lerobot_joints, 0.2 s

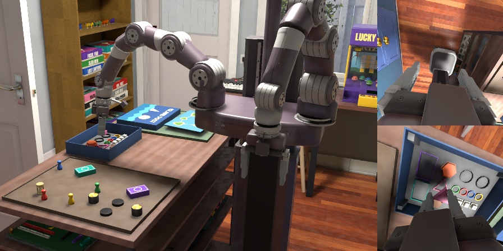R joints 98 55 13 76 7 31 -45, 8 -683 84, 5 -9 -99, -85 -52 1, 35. L joints -14 15 24 107 0 34 14, 400 105 213, 0 0 -100, 0 -100 0, 94. Torso joints 797. Base. Camera 1451 322 738, -87 -36 -34, -39 92 2
{"right_j1.pos": 97.7, "right_j2.pos": 55.0, "right_j3.pos": 13.2, "right_j4.pos": 76.3, "right_j5.pos": 6.9, "right_j6.pos": 30.6, "right_j7.pos": -44.8, "right_grip.pos": 37, "left_j1.pos": -13.6, "left_j2.pos": 15.5, "left_j3.pos": 24.3, "left_j4.pos": 106.5, "left_j5.pos": 0.1, "left_j6.pos": 33.8, "left_j7.pos": 13.6, "left_grip.pos": 100, "t1.pos": 796.7, "forward.pos": 0.0, "left.pos": 0.0, "turn_left.pos": 0.0}

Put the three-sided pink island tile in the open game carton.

{"right_j1.pos": 97.6, "right_j2.pos": 57.7, "right_j3.pos": 13.6, "right_j4.pos": 74.6, "right_j5.pos": 7.2, "right_j6.pos": 29.3, "right_j7.pos": -45.0, "right_grip.pos": 0, "left_j1.pos": -13.7, "left_j2.pos": 15.5, "left_j3.pos": 24.3, "left_j4.pos": 106.5, "left_j5.pos": 0.1, "left_j6.pos": 33.8, "left_j7.pos": 13.7, "left_grip.pos": 100, "t1.pos": 796.7, "forward.pos": 0.0, "left.pos": 0.0, "turn_left.pos": 0.0}
